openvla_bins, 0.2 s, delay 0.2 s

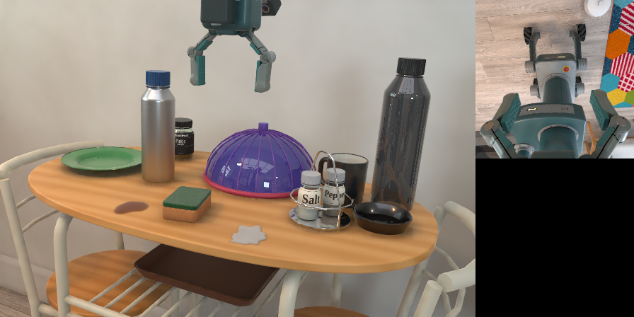R -10 -80 525, -4 96 27, 90 16 -42, 70. Base. Camera 330, 5 -96 -27

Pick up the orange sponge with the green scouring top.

128 128 128 128 128 128 254 140 175 120
